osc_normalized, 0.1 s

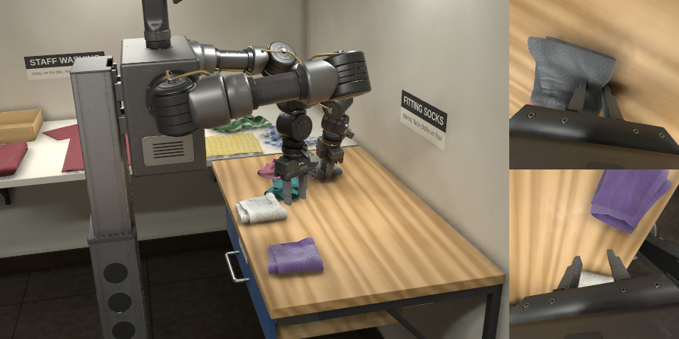R 381 -45 927, 0 0 -100, -85 -53 0, 47. L 598 364 820, -6 28 -96, 20 -94 -28, 28. Base. Camera 4 -1501 1608, 17 91 -37, 98 -19 -3

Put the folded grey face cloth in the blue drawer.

[0.000, 0.000, 0.000, 0.000, 0.000, 0.000, 0.16, -0.002, 0.009, -0.001, 0.046, 0.011, -0.001, 0.55, 0.000, 0.000, 0.000]
